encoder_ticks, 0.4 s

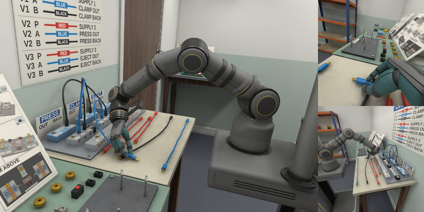R joints -24 54 -26 82 66 87 -94, 435 176 16, -56 12 -82, 17 98 3, 3, tips 13 28 104, 13 51 106, 5 36 62. Torso joints 483. Base. Camera 173 791 402, 25 -92 -31, -96 -29 7
1775,2660,1749,2983,2795,3042,978,3,13,28,104,13,51,106,5,36,62,483,0,0,2048

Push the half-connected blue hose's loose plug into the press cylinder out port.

1776,2661,1751,2988,2798,3036,970,0,13,34,103,14,43,104,5,36,62,483,0,0,2048
